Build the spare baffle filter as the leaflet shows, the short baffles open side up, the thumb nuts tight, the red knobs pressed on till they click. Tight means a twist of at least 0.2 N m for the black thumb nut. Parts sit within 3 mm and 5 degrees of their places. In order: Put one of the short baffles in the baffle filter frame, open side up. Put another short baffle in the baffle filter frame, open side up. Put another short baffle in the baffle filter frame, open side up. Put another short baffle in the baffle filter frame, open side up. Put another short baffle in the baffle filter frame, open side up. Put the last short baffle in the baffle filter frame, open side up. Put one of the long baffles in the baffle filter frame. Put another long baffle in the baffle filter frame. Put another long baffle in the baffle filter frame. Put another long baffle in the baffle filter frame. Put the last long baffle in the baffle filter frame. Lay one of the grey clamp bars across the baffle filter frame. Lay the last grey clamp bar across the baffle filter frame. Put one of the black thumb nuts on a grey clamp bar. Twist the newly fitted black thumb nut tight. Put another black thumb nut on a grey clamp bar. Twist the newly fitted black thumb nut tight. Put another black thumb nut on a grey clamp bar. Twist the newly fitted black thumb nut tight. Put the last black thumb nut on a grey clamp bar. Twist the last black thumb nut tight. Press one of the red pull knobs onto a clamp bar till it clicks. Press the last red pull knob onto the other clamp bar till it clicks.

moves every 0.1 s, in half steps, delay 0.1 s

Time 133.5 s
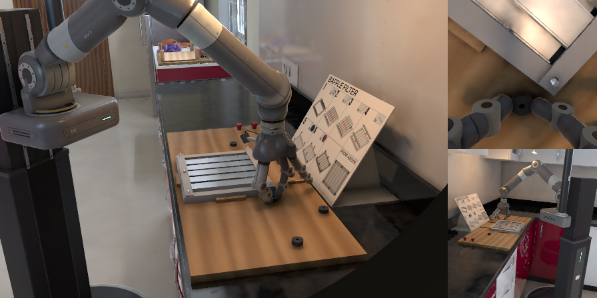C521 R526631520502600502570497572019t500477676i530615665m500520677r470612667e446501519

Ri500495504r500498501
Ri500493504r500498501
R500498500
R500488500r500496502
R500476500i500495503r500495503
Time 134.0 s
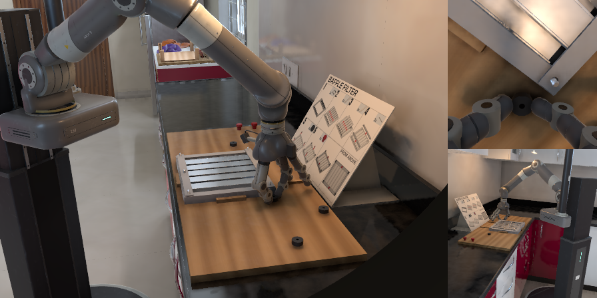C521 R526630520502600502570497572019t500477675i530604672m500520678r470608670e446500519

R494458500500498500500i500494503r500494503
R486442500500492500500r500495503
R463428501500478500500
R435428501501462501500i500497501r500496502
R405448503501446501500
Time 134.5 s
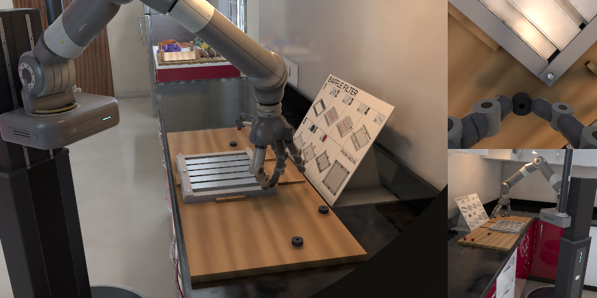C521 R522618521503600502563497577019t500477675i530598675m500520678r470601674e439492519

R385472503500434500500i500497501r500498500
R376490505500428500500r500498500
R374498503500428503500r500497501
R383502503500432503500
R394504503500438503500
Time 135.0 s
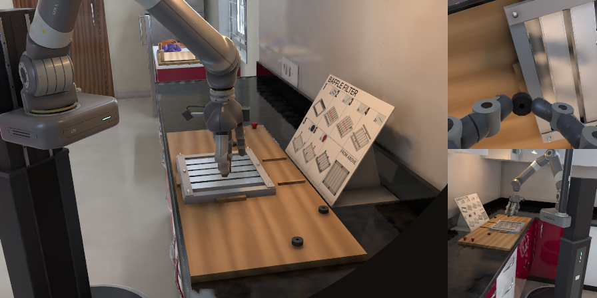C521 R492610521501600503508497600019t500477675i530595676m500520678r470597675e417476518

R411504503500450503500
R432504504503462503500
R460508503503476503500
R483510500501490501500
R494508500
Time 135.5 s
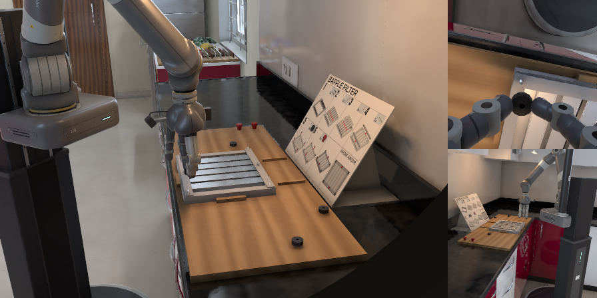C521 R471611522499600503465497594019t500477675i530595676m500520678r470595676e404470518

R497502500499500501500
hold
hold
R501516499
R503532497
